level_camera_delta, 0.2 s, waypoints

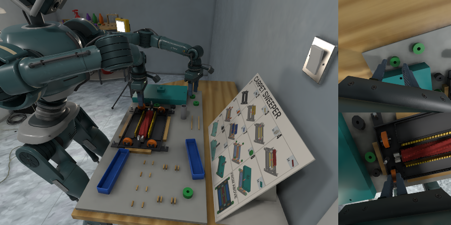R -133 476 800, -1 100 -1, -12 -1 -99, 11. L 126 495 946, 0 100 0, -60 0 -80, 42. Base. Camera 543, 0 55 83, 100 0 0

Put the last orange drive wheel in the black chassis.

R500508500499500500489 L500500500
